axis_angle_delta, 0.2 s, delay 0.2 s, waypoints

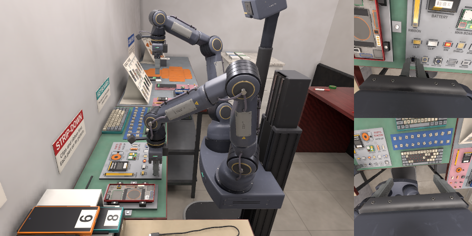R 395 -206 325, 0 0 -100, 0 -100 0, 110. L 388 193 29, 0 0 -100, -1 -100 0, 14. Base. Camera 355 907 604, -5 -90 -44, -100 4 3

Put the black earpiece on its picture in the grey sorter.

right position: 0.0 0.0 0.0; rotation: -0.06 -1.00 0.00 0.1
left position: 2.7 2.4 2.4; rotation: 0.99 -0.16 0.01 0.2; gripper: 2.4
base: 0.0 0.0 0.0
